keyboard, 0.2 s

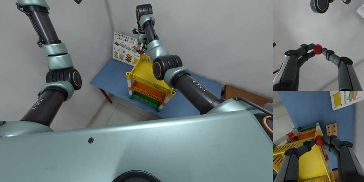R 41 471 565, 1 100 2, 64 -2 77, 16, tips 0 -16 144, 12 18 146, -12 17 146. L -149 115 558, 76 15 63, -51 74 44, 16, tips 0 17 144, 12 -17 146, -12 -16 145. Base. Camera 901, 0 89 45, 100 0 0

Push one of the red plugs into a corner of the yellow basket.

R> f4 x15 thumb 0 -7 5 index 0 5 3 middle 0 6 3 L> x14
